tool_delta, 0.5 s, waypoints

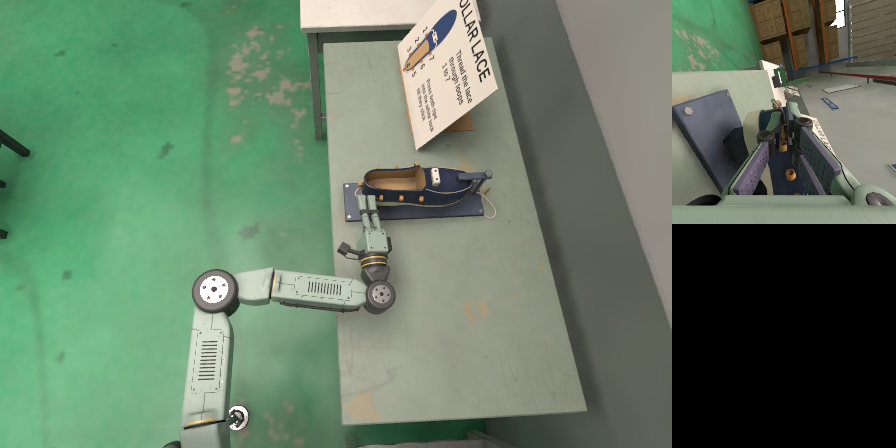R 78 896 403, -9 4 100, 23 -97 6, 5. Base. Camera 1024, 0 93 36, 100 0 0

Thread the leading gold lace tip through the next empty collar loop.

R495499506500500500495 B500500500
